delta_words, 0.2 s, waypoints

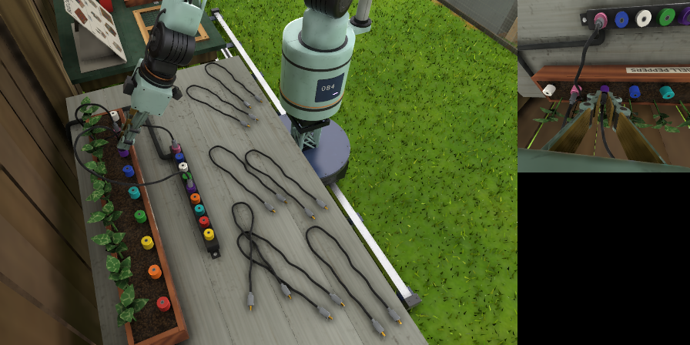R -388 786 740, -54 83 -13, 23 0 -97, 13. Camera 930, 0 79 62, 100 0 0

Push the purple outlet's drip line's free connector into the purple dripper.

R down 4 away 1 cw 1 tipright 1 close 13
